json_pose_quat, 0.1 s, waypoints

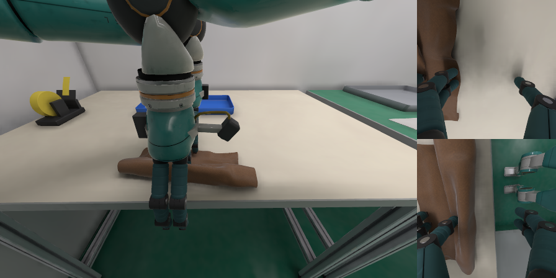R 349 47 22, -2 1 -100, -100 2 2, 99, tips 0 -59 146, 12 58 147, -12 58 147. L 522 44 19, 4 1 -100, 100 -2 4, 101, tips 0 59 146, 12 -58 147, -12 -58 147. Base. Head 0 34. Camera 195 0 225, 83 0 -56, 0 -100 0
{"right": {"position": [0.349, 0.047, 0.022], "rotation": [0.005, 0.700, -0.714, -0.012], "gripper": 0.099, "thumb": [0.000, -0.059, 0.146], "index": [0.012, 0.058, 0.147], "middle": [-0.012, 0.058, 0.147]}, "left": {"position": [0.522, 0.044, 0.019], "rotation": [0.010, 0.712, 0.702, 0.019], "gripper": 0.101, "thumb": [0.000, 0.059, 0.146], "index": [0.012, -0.058, 0.147], "middle": [-0.012, -0.058, 0.147]}, "base": [0.000, 0.000, 0.000], "head": [0.001, 0.600]}

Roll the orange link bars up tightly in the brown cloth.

{"right": {"position": [0.349, 0.047, 0.021], "rotation": [0.006, 0.701, -0.713, -0.007], "gripper": 0.097, "thumb": [0.000, -0.056, 0.146], "index": [0.012, 0.057, 0.147], "middle": [-0.012, 0.057, 0.147]}, "left": {"position": [0.523, 0.044, 0.015], "rotation": [0.011, 0.712, 0.702, 0.024], "gripper": 0.098, "thumb": [0.000, 0.058, 0.146], "index": [0.012, -0.057, 0.147], "middle": [-0.012, -0.055, 0.148]}, "head": [0.013, 0.588]}
